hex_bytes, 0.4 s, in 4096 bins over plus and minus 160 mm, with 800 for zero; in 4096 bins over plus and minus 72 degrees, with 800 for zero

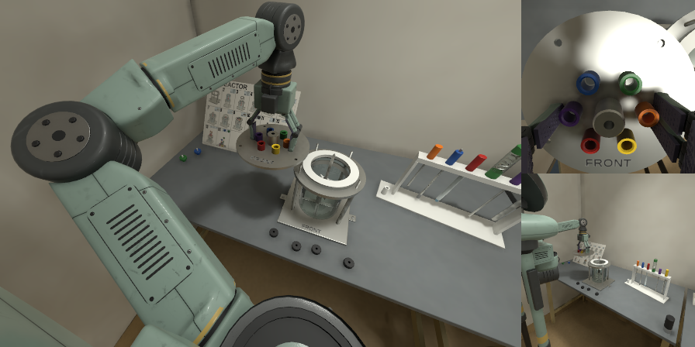R 32 303 436, 0 100 0, 93 0 -36, 99. Base. Head 22 45. Camera 1351, 0 70 71, 100 0 0

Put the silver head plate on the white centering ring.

89CB7275B800800800418800800800800800
